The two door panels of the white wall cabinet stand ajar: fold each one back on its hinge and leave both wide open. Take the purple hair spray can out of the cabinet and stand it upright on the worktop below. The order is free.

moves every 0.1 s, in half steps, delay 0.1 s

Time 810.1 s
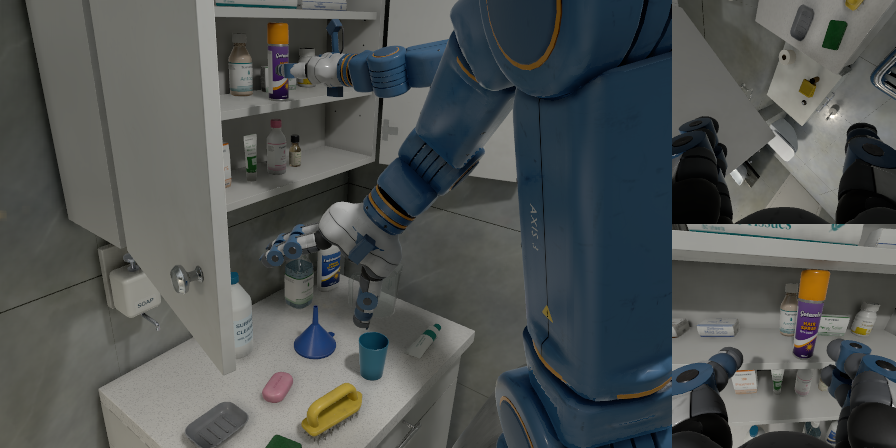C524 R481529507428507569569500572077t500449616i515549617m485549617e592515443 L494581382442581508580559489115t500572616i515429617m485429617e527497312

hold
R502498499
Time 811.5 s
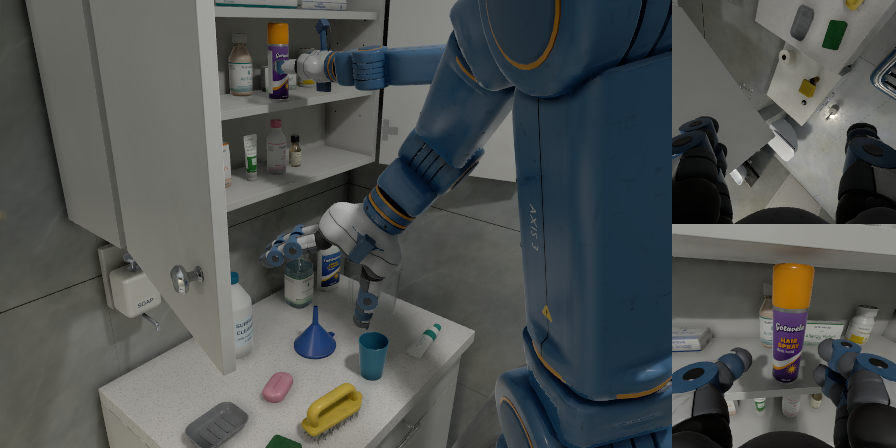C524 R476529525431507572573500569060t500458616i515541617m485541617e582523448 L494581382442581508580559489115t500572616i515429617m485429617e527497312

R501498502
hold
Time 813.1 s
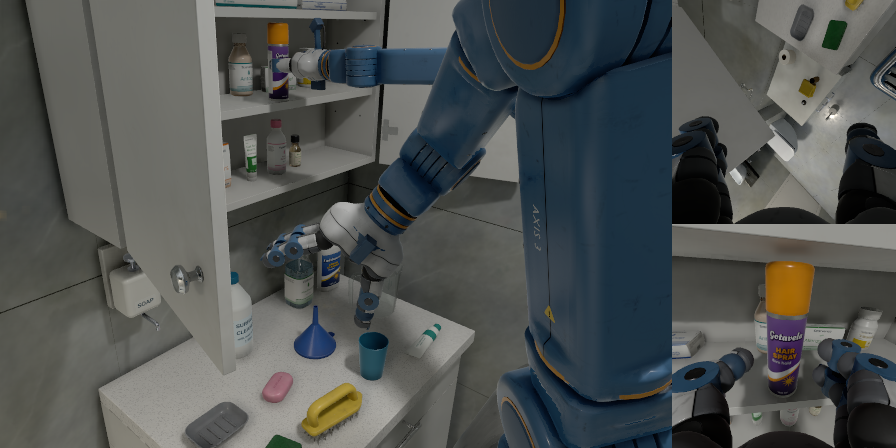C524 R472529530432507573573500568058t500460616i515540617m485540617e576527449 L494581382442581508580559489115t500572616i515429617m485429617e527497312

R471500528t500502500i500498500m500498500
R481496518t500504501i500496501m500496501
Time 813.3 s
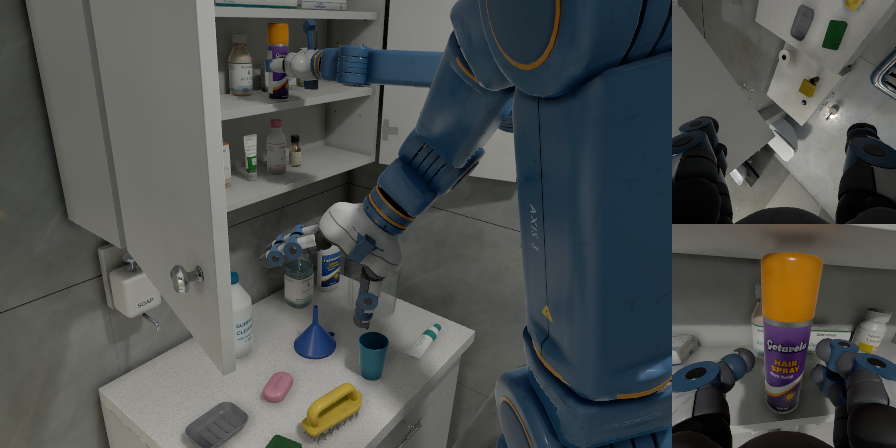C524 R468530534432507573573500568056t500460615i515539617m485539617e569531449 L494581382442581508580559489115t500572616i515429617m485429617e527497312

R490496510i500495500m500495500
R497498505t500505500i500495500m500495500
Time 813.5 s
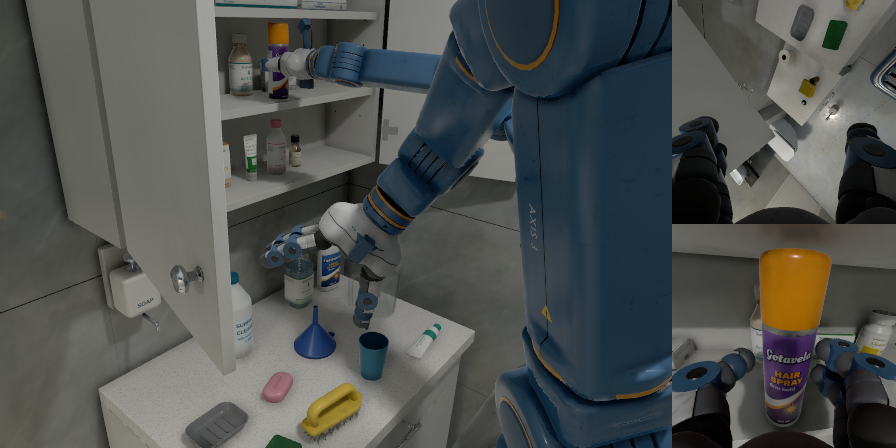C524 R466530536432507573573500568053t500462616i515537617m485537617e565534449 L494581382442581508580559489115t500572616i515429617m485429617e527497312

Rt500505500i500495500m500495500
Rt500505500i500495500m500495500
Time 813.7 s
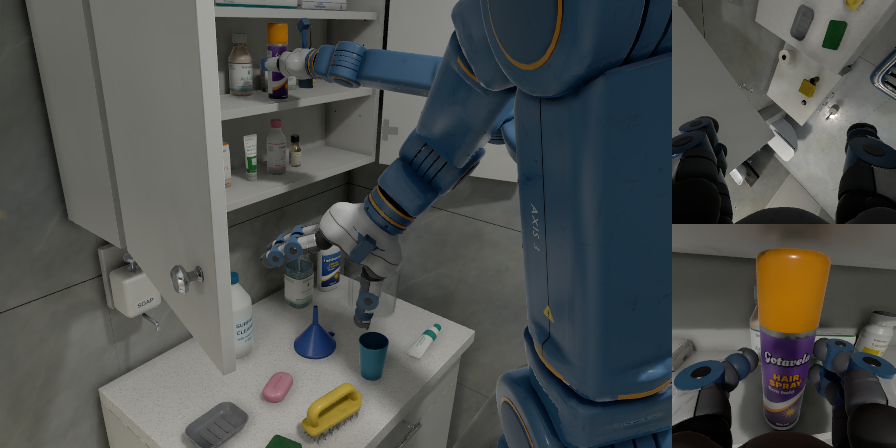C524 R466530536432507573573500568048t500465616i515535617m485535617e563536449 L494581382442581508580559489115t500572616i515429617m485429617e527497312

Rt500505500i500495500m500495500
Rt500503499i500498499m500498499
Rt500508497i500494498m500494498
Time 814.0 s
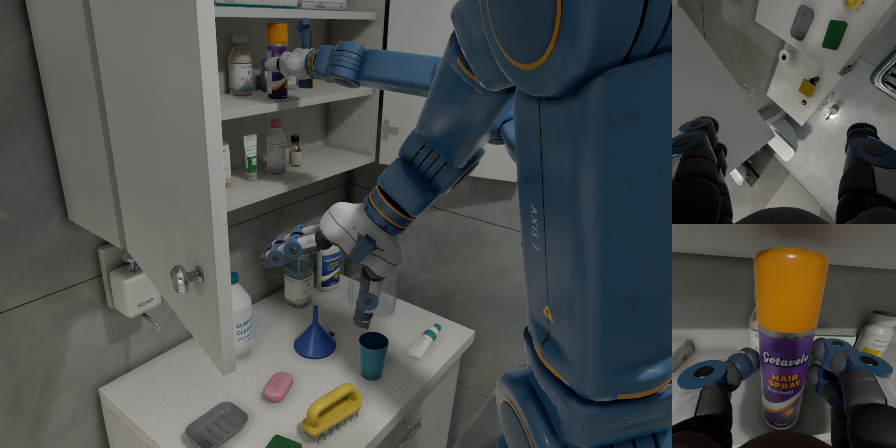C524 R466530536432507573573500568044t500466616i515533618m485533618e563536449 L494581382442581508580559489115t500572616i515429617m485429617e527497312

Rt500513494i500490496m500490496
Rt500514494i500489496m500489496
Ri500488496m500488496
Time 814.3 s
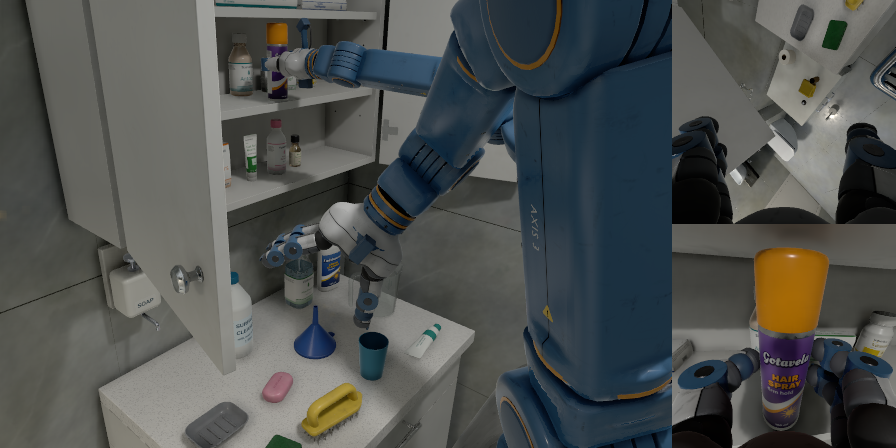C524 R466530536432507573573500568043t500468616i515533617m485533617e563536449 L494581382442581508580559489115t500572616i515429617m485429617e527497312

hold
hold
R505494493
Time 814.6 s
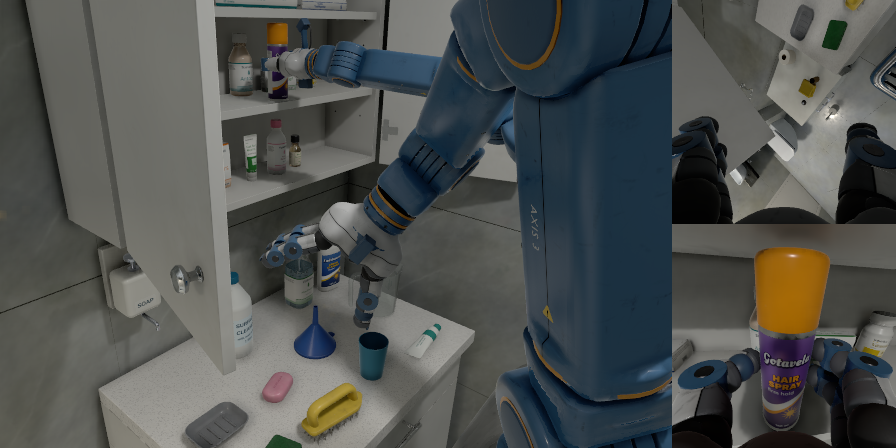C524 R466530536432507573573500568042t500468615i515533617m485532617e563536449 L494581382442581508580559489115t500572616i515429617m485429617e527497312

R514492486
R529492472
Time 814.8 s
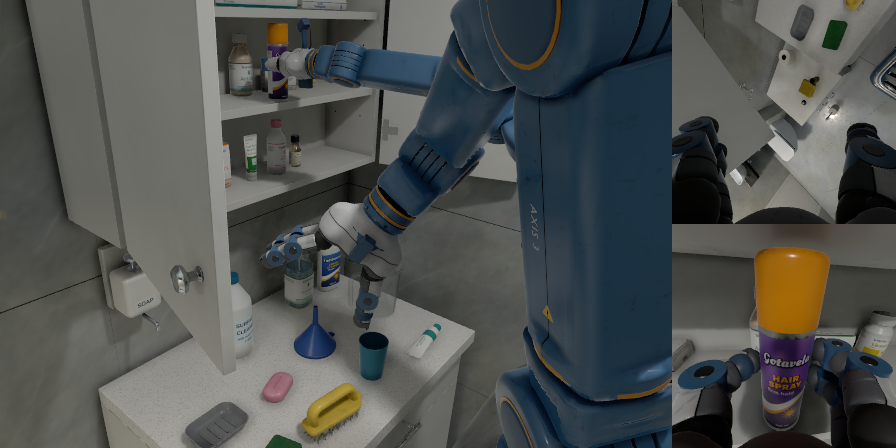C524 R466529536432507573573500568042t500468615i515533617m485532617e564535449 L494581382442581508580559489115t500572616i515429617m485429617e527497312

R543494458
R559498442
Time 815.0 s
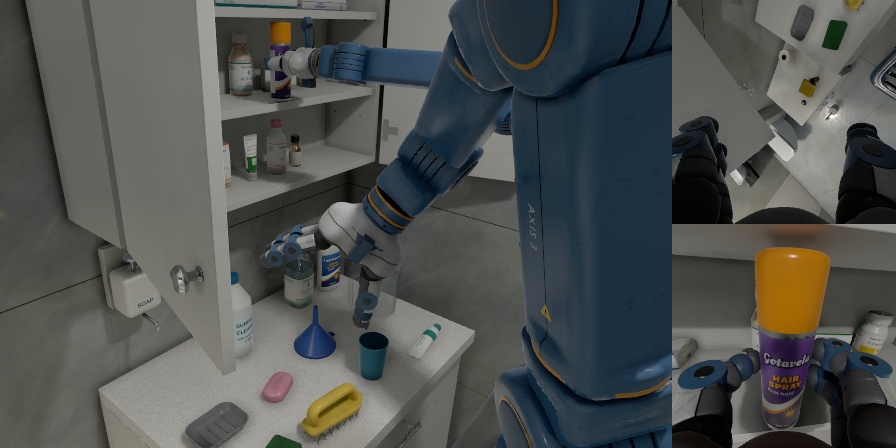C524 R469529533432507573573500568042t500468615i515533617m485532617e569530448 L493581383442581508580559489115t500572616i515429617m485429617e527497312

R571508432
R580536443500502500500
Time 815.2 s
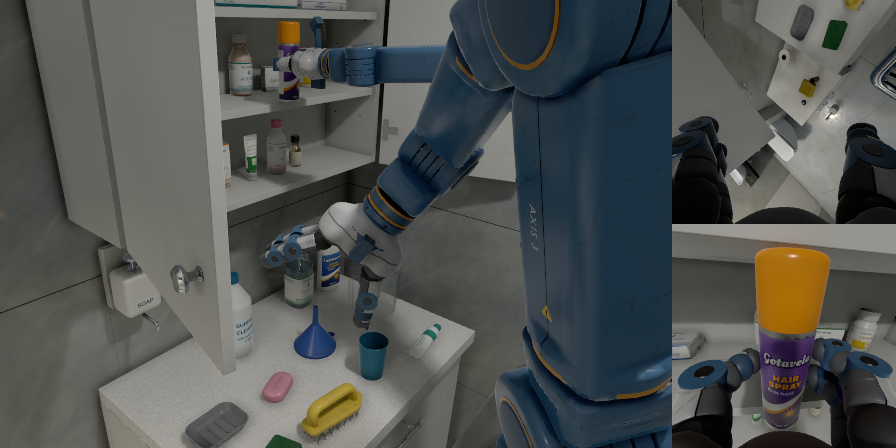C524 R475529527432507573573500568042t500468615i515533617m485532617e578523447 L494581382442581508580559489115t500572616i515429617m485429617e527497312

R582568465
R580590485500502500500
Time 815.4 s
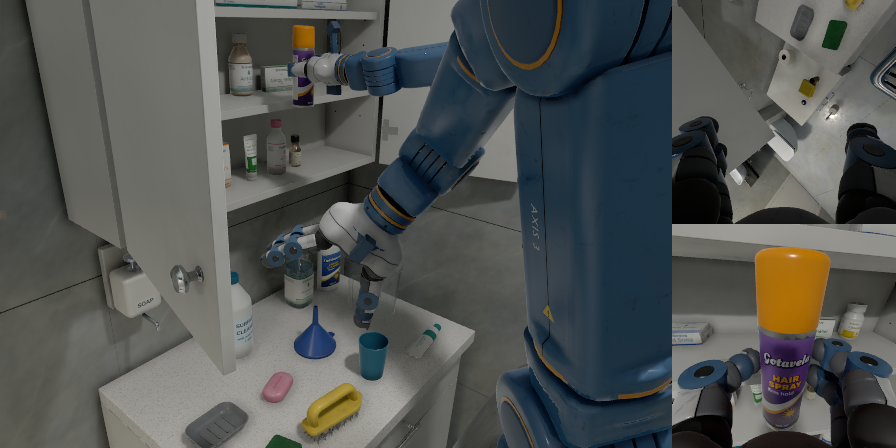C524 R484532521433507574574500568042t500468615i515533617m485532617e589518446 L494581382442581508580559489115t500572616i515429617m485429617e527497312

R577600494500504500500
R576606498
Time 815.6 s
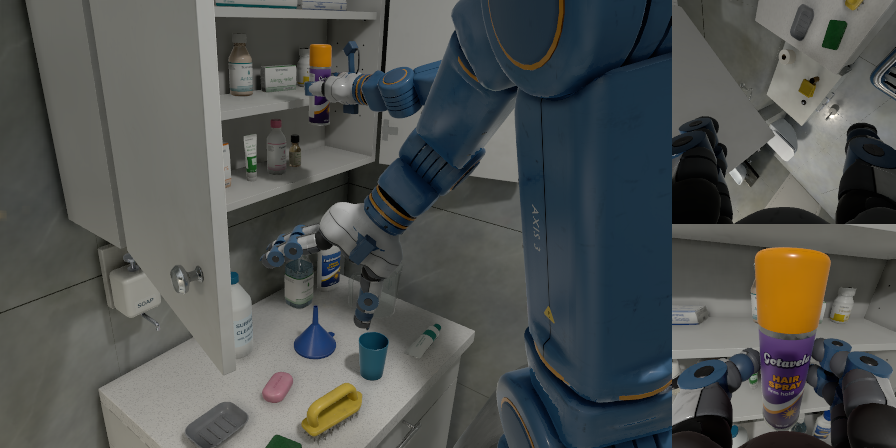C524 R493542518433506574574499567042t500468615i515533617m485532617e597518447 L494581382442581508580559489115t500572616i515429617m485429617e527497312

R574608500500504500500
R568612505
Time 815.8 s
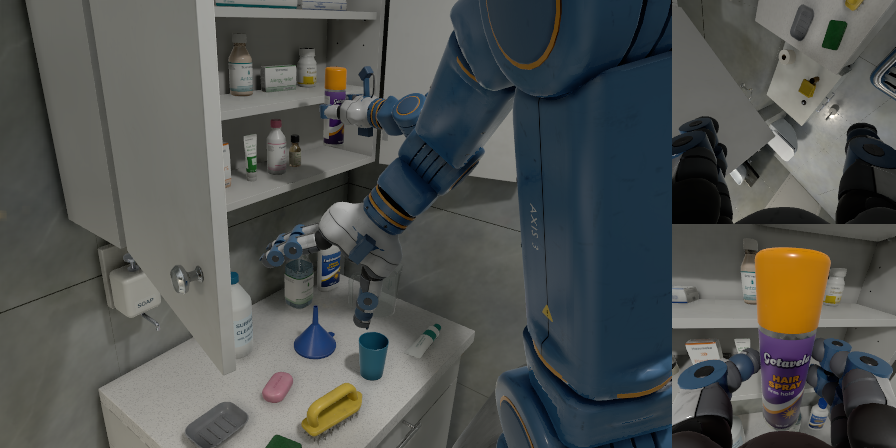C524 R501553518434506575575499566042t500468615i515533617m485532617e602519449 L494581382442581508580559489115t500572616i515429617m485429617e527497312

R560616508
R554618513497502500500
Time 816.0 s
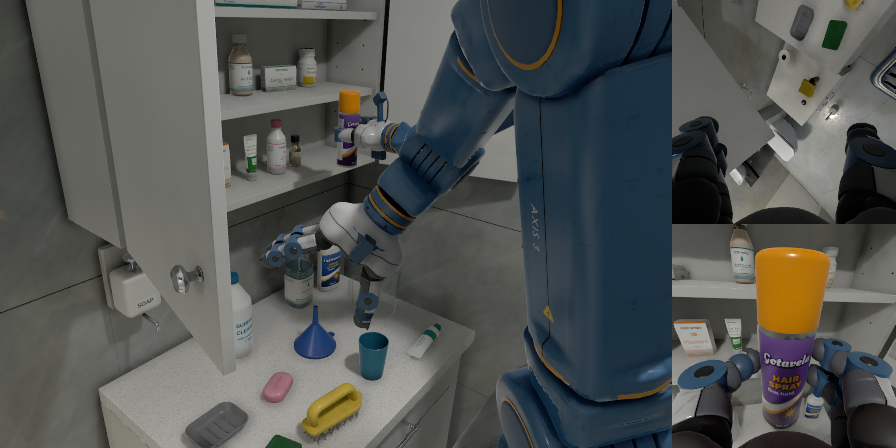C524 R509566518435506576576499565042t500468615i515533617m485532617e605523452 L494581382442581508580559489115t500572616i515429617m485429617e527497312

R552618514
R551618513500502500500
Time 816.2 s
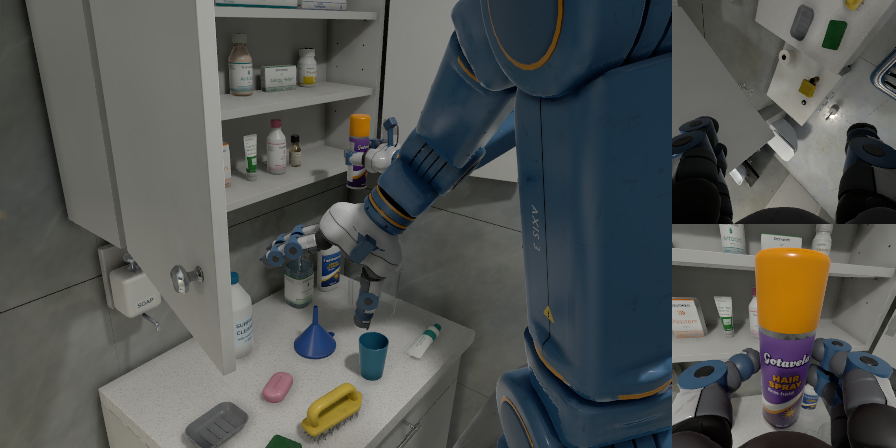C524 R515579520435507576576500565042t500468615i515533617m485532617e608529456 L494581382442581508580559489115t500572616i515429617m485429617e527497312

R550616511
R550616511500502500500
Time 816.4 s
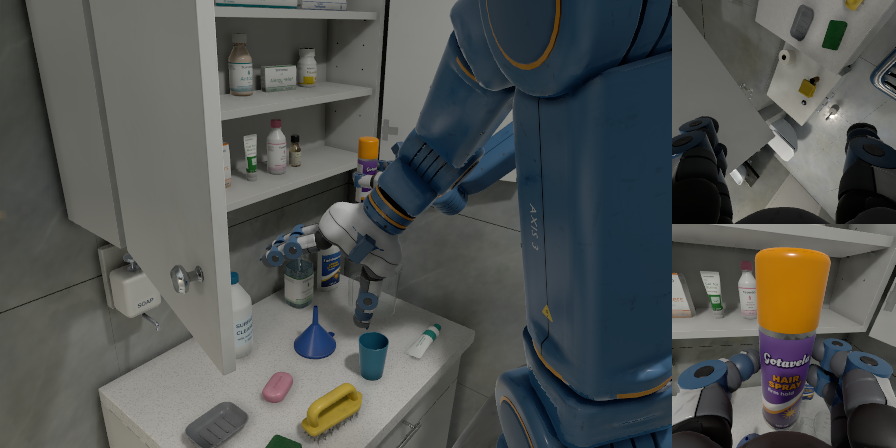C524 R520592521436507576576500565042t500468615i515533617m485532617e610536461 L494581382442581508580559489115t500572616i515429617m485429617e527497312

R551616513
R550618511500502500500
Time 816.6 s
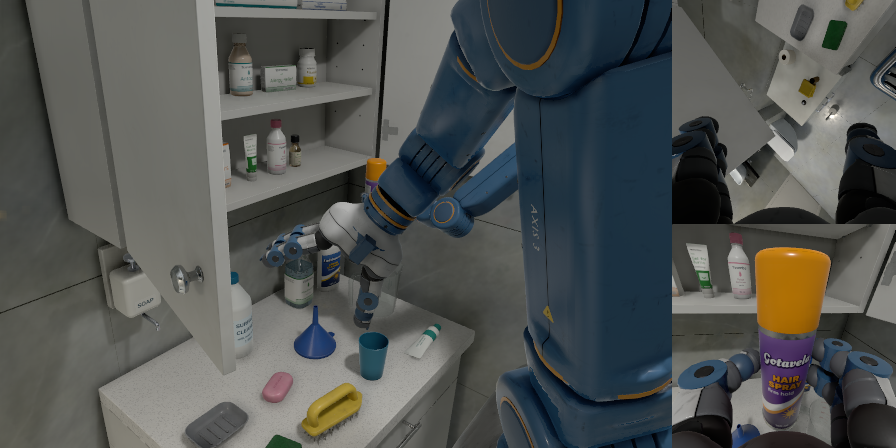C524 R526605522436507577577500564042t500468615i515533617m485532617e612545466 L494581382442581508580559489115t500572616i515429617m485429617e527497312

R549620510
R544620511500502500500
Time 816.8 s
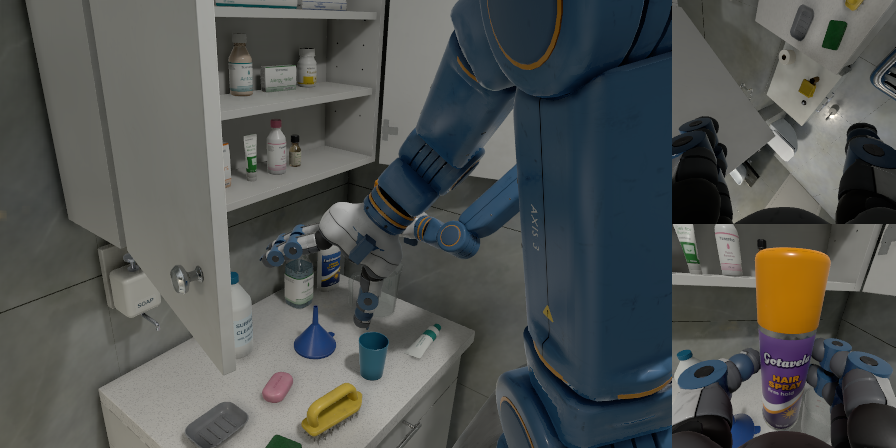C524 R531618524437507577577500564042t500468615i515533617m485532617e614555469 L494581382442581508580559489115t500572616i515429617m485429617e527497312

R539620510
R528622506500502500500
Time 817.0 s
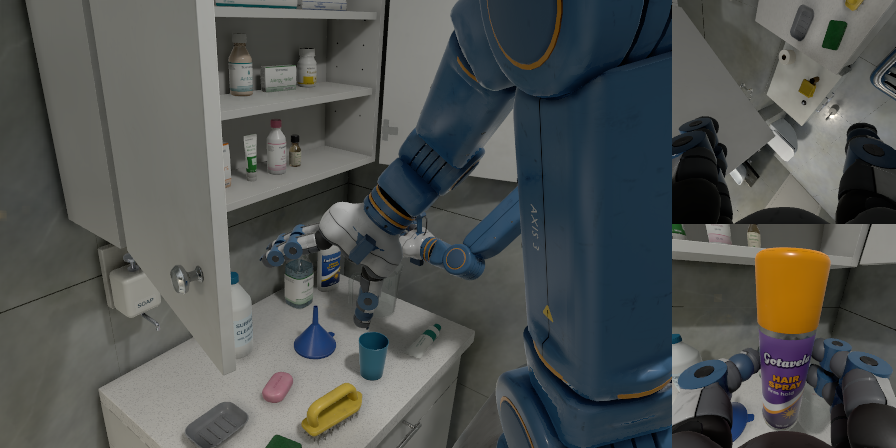C524 R536632525437507577578500563042t500468615i515533617m485532617e615566471 L494581382442581508580559489115t500572616i515429617m485429617e527497312

R518626503
R508626501
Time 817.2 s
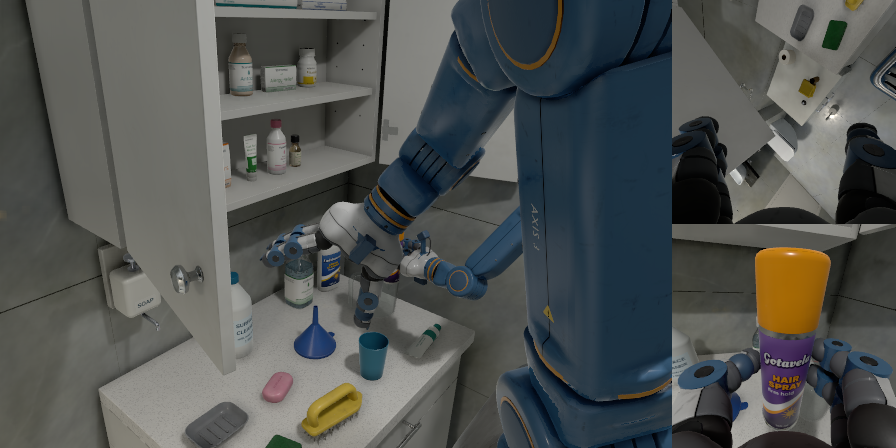C524 R539645526437507578578500563042t500468615i515533617m485532617e615578472 L494581382442581508580559489115t500572616i515429617m485429617e527497312

R503626500
R500616497
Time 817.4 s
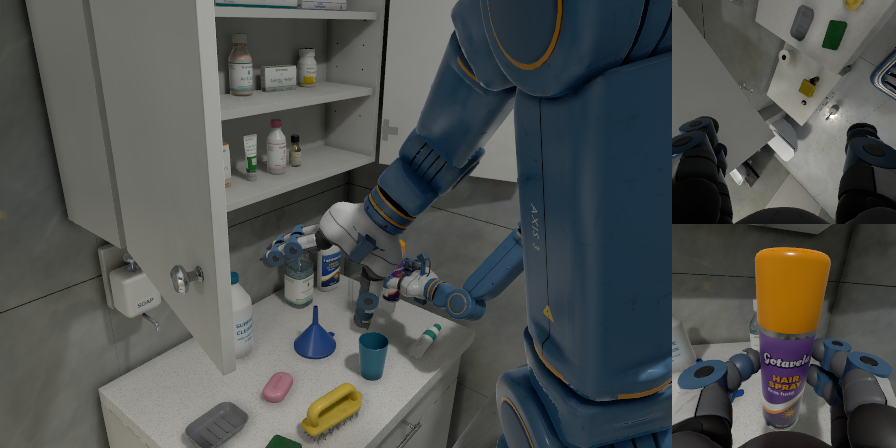C524 R540660526438507578578500563042t500468615i515533617m485532617e613590471 L494581382442581508580559489115t500572616i515429617m485429617e527497312

R500600497
R502578499
